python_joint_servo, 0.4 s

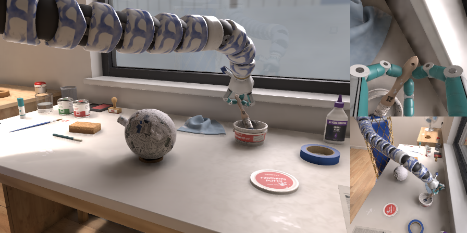R joints 7 26 -9 3 27 -22 17, 1017 82 119, 32 53 -78, 94 -27 20, 17, tips 0 -20 132, 12 7 131, -13 8 131. Torso joints 521. Camera 425 -923 387, 29 92 -28, 95 -31 0
arm.servo_j([0.120, 0.462, -0.166, 0.046, 0.464, -0.380, 0.298])
arm.gripper.move(0.017)
arm.move_thumb(0.000, -0.020, 0.132)
arm.move_index(0.012, 0.007, 0.131)
arm.move_middle(-0.013, 0.008, 0.131)
torso.move(0.521)

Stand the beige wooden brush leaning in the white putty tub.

arm.servo_j([0.126, 0.450, -0.159, 0.054, 0.463, -0.383, 0.278])
arm.gripper.move(0.002)
arm.move_thumb(0.000, -0.013, 0.127)
arm.move_index(0.013, 0.002, 0.129)
arm.move_middle(-0.012, 0.003, 0.129)
